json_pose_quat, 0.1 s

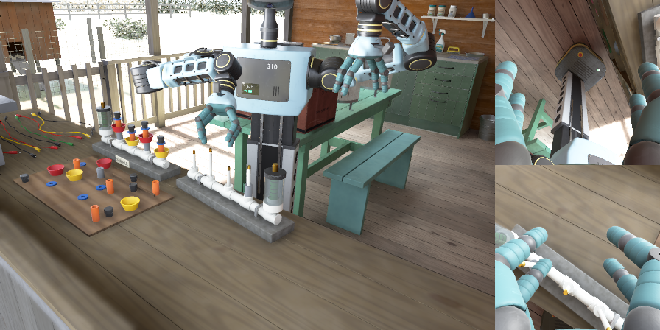R 517 -13 1118, 65 9 -76, 13 -99 -1, 56, tips 18 -36 131, 19 36 131, -19 36 131, -19 -37 131. L 349 340 1254, 0 0 -100, 64 -77 0, 112, tips 19 66 131, 19 -66 131, -19 -66 131, -19 66 131. Base. Camera 1413 355 1465, -88 -27 -40, -31 95 3
{"right": {"position": [0.517, -0.013, 1.118], "rotation": [0.026, -0.935, -0.062, -0.348], "gripper": 0.056, "thumb": [0.018, -0.036, 0.131], "index": [0.019, 0.036, 0.131], "middle": [-0.019, 0.036, 0.131], "ring": [-0.019, -0.037, 0.131]}, "left": {"position": [0.349, 0.340, 1.254], "rotation": [0.001, 0.940, 0.341, 0.000], "gripper": 0.112, "thumb": [0.019, 0.066, 0.131], "index": [0.019, -0.066, 0.131], "middle": [-0.019, -0.066, 0.131], "ring": [-0.019, 0.066, 0.131]}, "base": [0.000, 0.000, 0.000]}

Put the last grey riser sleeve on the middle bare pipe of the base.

{"right": {"position": [0.519, -0.088, 1.099], "rotation": [-0.025, -0.936, 0.059, -0.348], "middle": [-0.019, 0.037, 0.130], "ring": [-0.019, -0.036, 0.131]}, "left": {"rotation": [0.000, 0.940, 0.341, 0.000]}}
